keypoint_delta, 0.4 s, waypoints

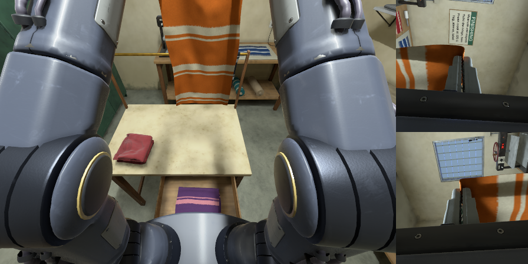R 100 -32 539, -7 0 100, 0 100 0, 2. L -97 -32 541, 7 0 100, 1 -100 0, 2. Base. Head 0 50. Camera 1599, 0 76 64, 100 0 0

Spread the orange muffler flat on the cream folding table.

R495501504500504499500495499 L495501504500505499500496499 B500500500 E500500
